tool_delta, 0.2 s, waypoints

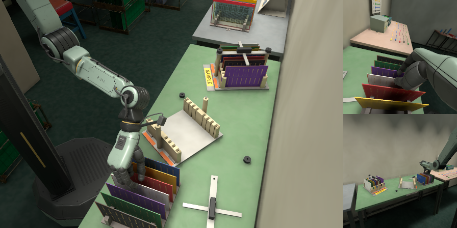R -112 735 396, 25 94 -24, -58 -6 -81, 2, tips 20 40 149, 21 71 150, 8 53 89, -14 49 80. Base. Camera 901, 0 73 68, 100 1 0

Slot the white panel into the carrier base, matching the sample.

R499500502500500500501t500499500i500501500m500500500r500500500
